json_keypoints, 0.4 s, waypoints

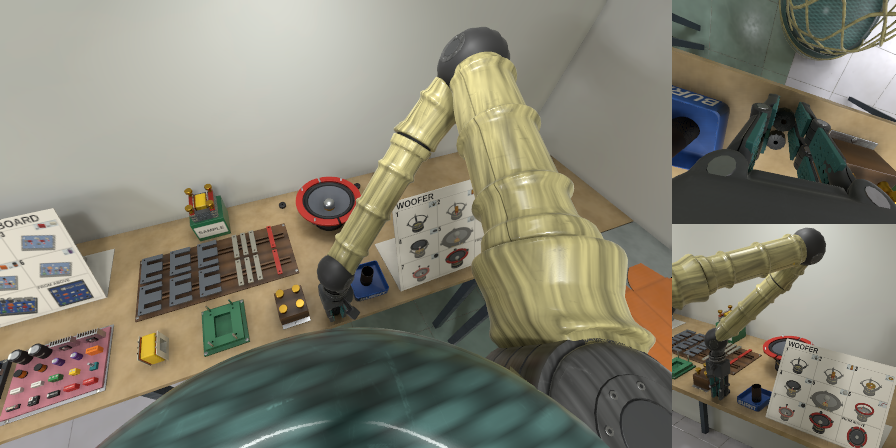R 423 -128 32, 1 0 -100, -3 100 0, 24. Base. Head -19 52. Camera 122 -26 848, 58 -20 -79, -33 -94 0
{"arm": {"points": [421.9, -128.6, 152.5, 423.3, -150.2, 32.4, 422.0, -106.3, 32.5]}, "base": [0.0, 0.0, 0.000], "head": [-0.334, 0.908]}

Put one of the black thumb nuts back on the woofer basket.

{"arm": {"points": [447.0, -147.2, 222.5, 451.5, -165.8, 102.6, 444.0, -129.3, 102.4]}, "base": [0.3, 0.0, 0.000], "head": [-0.329, 0.906]}
